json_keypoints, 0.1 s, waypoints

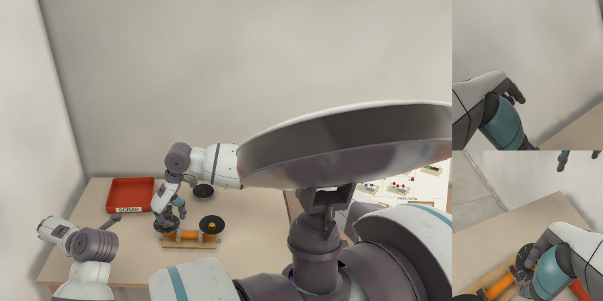R 677 99 110, 3 -34 -94, -10 93 -35, 14, tips 21 34 153, 24 81 155, 9 55 93. L 620 455 192, 46 20 -86, -50 -74 -44, 72, tips 21 5 153, 22 -121 154, 8 -54 93. Base. Camera -144 243 980, 77 -30 -57, -34 -94 4
{"right": {"points": [673.9, 140.5, 222.5, 678.9, 83.3, 115.8, 675.6, 115.0, 104.0], "thumb": [21.1, 33.5, 153.1], "index": [24.0, 81.0, 154.6], "middle": [8.8, 54.7, 92.7]}, "left": {"points": [564.9, 431.0, 295.9, 597.2, 421.1, 171.9, 643.2, 489.6, 212.5], "thumb": [21.4, 4.8, 153.5], "index": [21.7, -120.8, 154.3], "middle": [8.0, -54.1, 93.0]}, "base": [0.0, 0.0, 0.000]}

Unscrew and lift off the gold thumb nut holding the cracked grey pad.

{"right": {"points": [699.3, 136.9, 222.4, 704.0, 79.6, 115.8, 700.9, 111.1, 104.1], "thumb": [21.2, 34.1, 153.1], "index": [22.6, 80.4, 153.8], "middle": [8.8, 54.6, 91.9]}, "left": {"points": [564.9, 430.9, 295.1, 597.6, 420.3, 171.3, 643.5, 488.9, 211.7], "thumb": [21.4, 4.0, 153.5], "index": [21.7, -120.9, 154.3], "middle": [8.0, -54.2, 93.1]}, "base": [0.1, 0.0, 0.000]}
